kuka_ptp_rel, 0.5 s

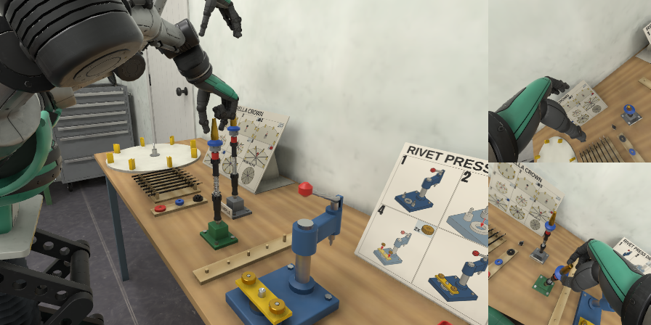R joints 144 51 -114 120 -87 59 -118, 476 -83 310, -4 17 -99, 98 20 0, 14, tips 15 26 125, 15 67 125, 6 43 74, -10 41 66, -21 39 60. L joints 113 11 -31 58 37 -115 21, 599 157 534, 0 0 -100, -100 0 0, 96, tips 15 12 123, 21 -106 124, 4 -106 125, -13 -107 122, -28 -104 102. Torso joints 209. Base. Camera 211 -779 468, 42 85 -32, 90 -45 -1

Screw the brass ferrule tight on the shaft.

R: PTP_REL {A1 -0.45, A2 0.14, A3 -0.25, A4 0.38, A5 -0.80, A6 -0.37, A7 0.43}
R: GRIP(8.1)
R: SET_thumb({thumb_x 0.2, thumb_y 5.8, thumb_z 0.5})
R: SET_index({index_x 0.3, index_y -4.8, index_z 0.1})
